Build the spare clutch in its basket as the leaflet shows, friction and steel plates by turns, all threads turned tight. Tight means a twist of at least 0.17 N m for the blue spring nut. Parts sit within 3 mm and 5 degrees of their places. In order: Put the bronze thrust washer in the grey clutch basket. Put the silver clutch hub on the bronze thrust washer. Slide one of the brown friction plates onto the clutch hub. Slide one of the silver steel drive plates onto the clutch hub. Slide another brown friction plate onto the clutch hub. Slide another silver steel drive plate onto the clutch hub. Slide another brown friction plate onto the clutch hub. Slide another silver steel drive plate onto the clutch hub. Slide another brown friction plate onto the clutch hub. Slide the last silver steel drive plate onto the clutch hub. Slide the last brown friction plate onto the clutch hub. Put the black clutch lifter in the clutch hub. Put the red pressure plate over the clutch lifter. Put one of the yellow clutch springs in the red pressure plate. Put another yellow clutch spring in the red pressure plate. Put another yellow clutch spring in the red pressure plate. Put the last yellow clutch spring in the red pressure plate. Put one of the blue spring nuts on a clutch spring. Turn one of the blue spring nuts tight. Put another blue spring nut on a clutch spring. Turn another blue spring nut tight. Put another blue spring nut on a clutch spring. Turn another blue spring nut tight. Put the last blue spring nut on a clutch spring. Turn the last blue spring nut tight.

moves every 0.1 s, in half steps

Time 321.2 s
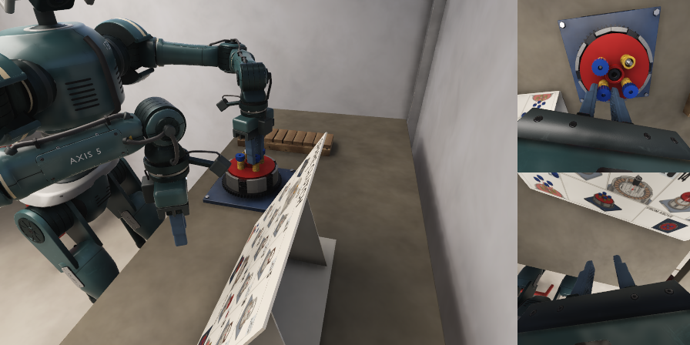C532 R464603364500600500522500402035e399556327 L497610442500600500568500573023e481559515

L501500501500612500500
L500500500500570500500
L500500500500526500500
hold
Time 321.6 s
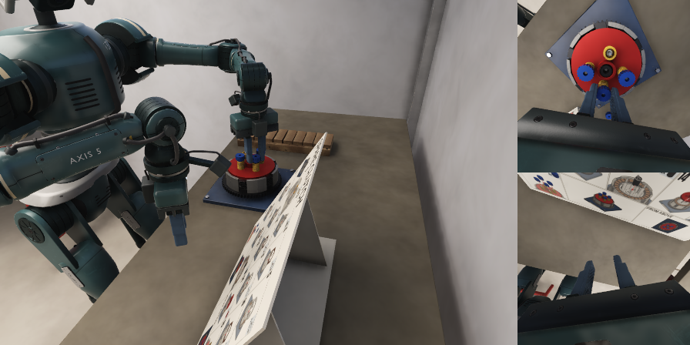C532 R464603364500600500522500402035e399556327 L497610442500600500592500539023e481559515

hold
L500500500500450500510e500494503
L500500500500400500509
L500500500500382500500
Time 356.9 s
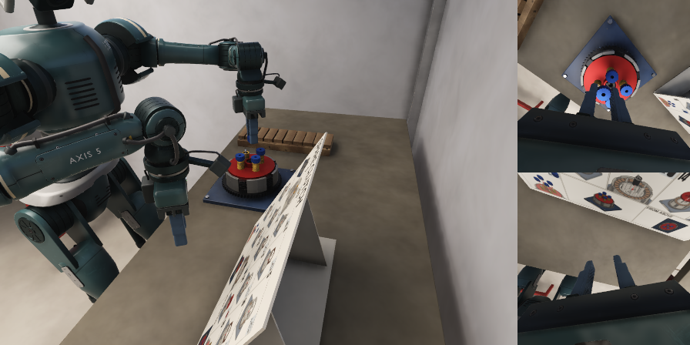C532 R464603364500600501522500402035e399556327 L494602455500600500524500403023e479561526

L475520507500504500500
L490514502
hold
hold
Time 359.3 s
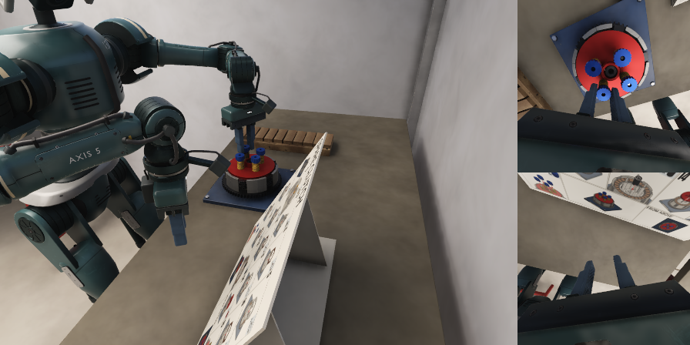C532 R464603364500600500522500402035e399556327 L491609455500600500417500444023e478563528

L500504500500594500500
L500504500501592501500
L499504501501592501500
L500504503500594500500
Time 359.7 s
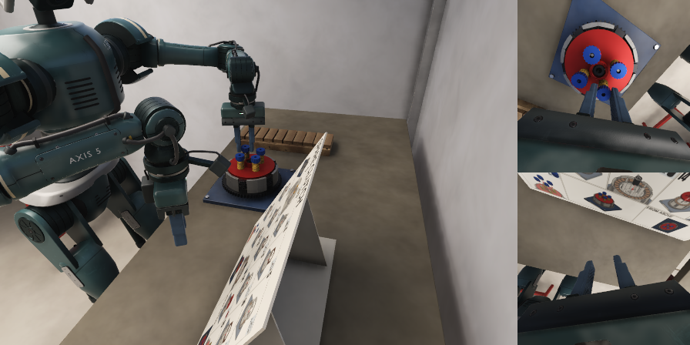C532 R464603364500600500522500402035e399556327 L490609455500600500400500509023e478563528

L500504503500594500500
L502504504500594500500
L504502504500594500500
L504502504500592500500
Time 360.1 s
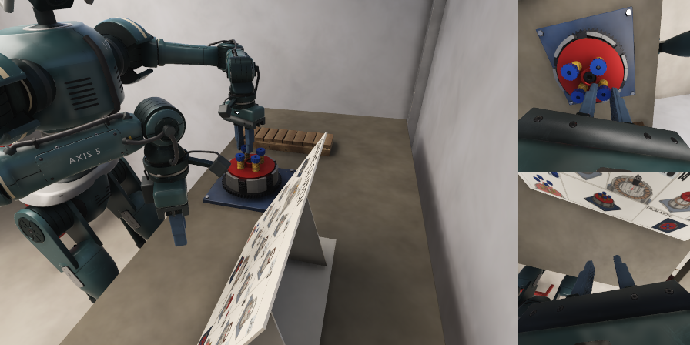C532 R464603364500600500522500402035e399556327 L490609455500600500430500572023e478562529

L504504501501592499500
L504504501501592499500
L504502501500592500500
L506502500500592500500
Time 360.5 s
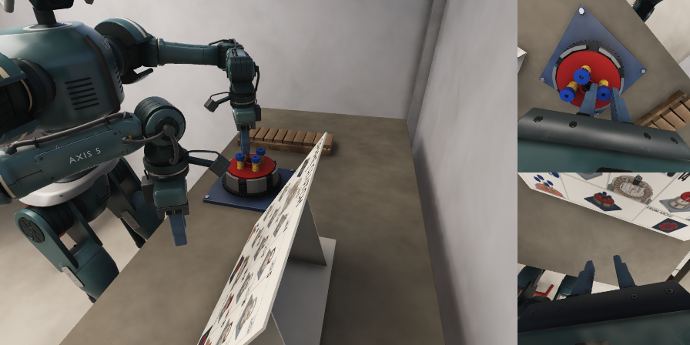C532 R464603364500600500522500402035e399556327 L490609456500600500491500600023e478562529

L506504500500594500500
L506504500501594499500
L504504498499592499500
L504502498500592500500
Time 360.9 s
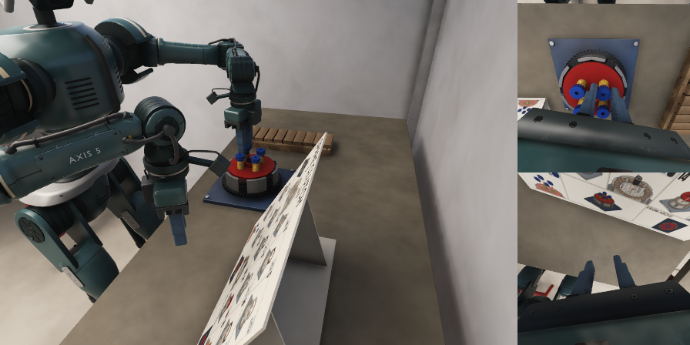C532 R464603364500600500522500402035e399556327 L490609456500600500557500582023e478561529

L504502498500594500500
L504504498500594500500
L503504497499578499500
L503504497500544500500
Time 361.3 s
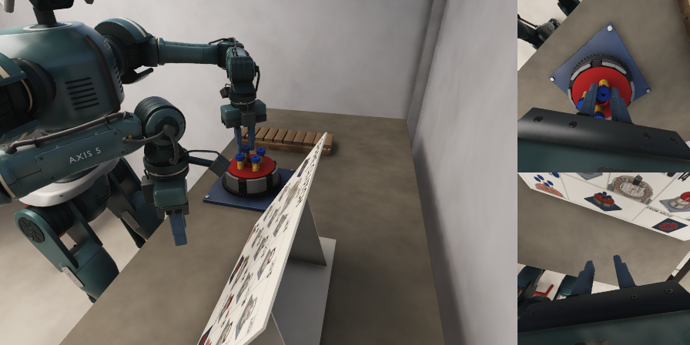C532 R464603364500600500522500402035e399556327 L491609456500600501594500535023e478561529

L503502497500514500500
hold
hold
L500500500500500500500
hold
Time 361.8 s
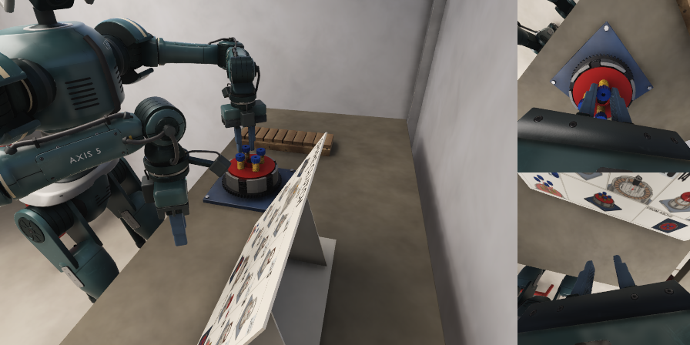C532 R464603364500600500522500402035e399556327 L491609456500600501595500532023e478561529

hold
hold
L501502499500448500510
L501502499499400499509
L500502500500382500500
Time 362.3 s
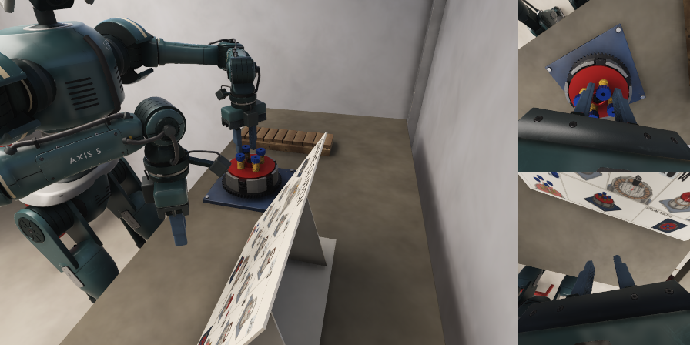C532 R464603364500600500522500402035e399556327 L491609456500600500577500564033e478562529

L500500500500380500500
L500500500500378500500e500504497
L500500500500380500500
L500500500500380500500
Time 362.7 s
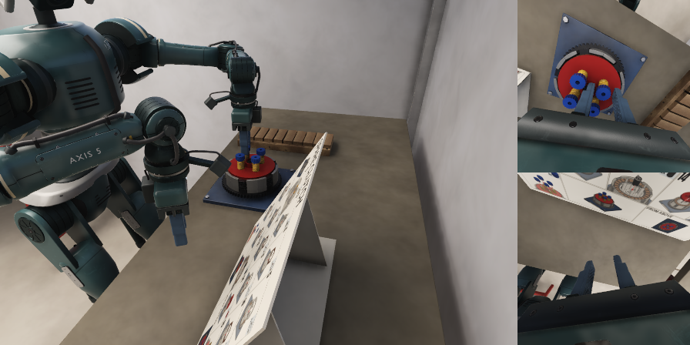C532 R464603364500600500522500402035e399556327 L491609456500600500499500600032e478563529

L500500500500380500500
L500502500501380499500
L499500499501380499500e500504497
L499500499500380500500
